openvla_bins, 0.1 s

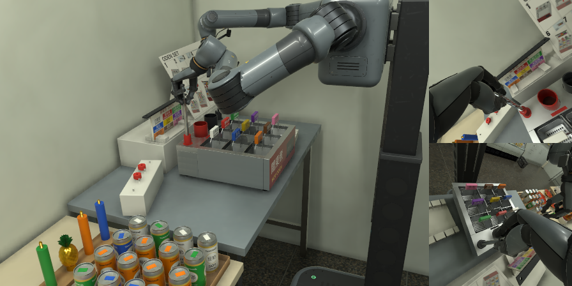R 7 -256 1676, 2 80 60, 16 59 -80, 4, tips 16 37 124, 25 61 125, 6 53 124, -14 43 57. L -102 -151 1454, -3 91 42, 90 20 -38, 3, tips 16 -38 123, 25 -59 125, 6 -56 125, -14 -43 57. Base. Camera 741, -5 -91 -40

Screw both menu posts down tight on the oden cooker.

127 128 128 128 135 131 0 129 131 127 128 126 127 128 126 127 128 128 128 127 128 127 128 133 130 0 129 126 127 127 130 127 128 129 127 128 128 128 128 128 128
